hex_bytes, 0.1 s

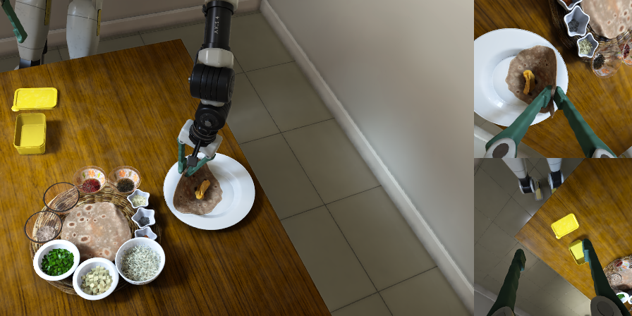R -513 955 1067, 0 100 0, 98 0 -19, 124. L 13 1121 784, -20 98 -1, -90 -18 39, 2. Camera 1202, 11 80 59, 99 -13 0

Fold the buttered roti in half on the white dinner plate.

8008008008008008000007FC71D7FD84C84D809FD6
